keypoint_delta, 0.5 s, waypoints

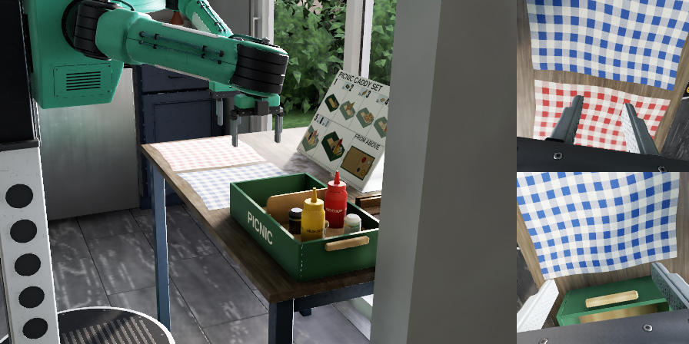R -1 472 1600, -1 100 0, 93 1 36, 110. L -82 475 1814, -1 100 1, -93 -1 -36, 45. Base. Camera 630, 0 33 94, 100 -1 0

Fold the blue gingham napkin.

R507552487539501514461500487 L506552485499500500499500501 B500500500
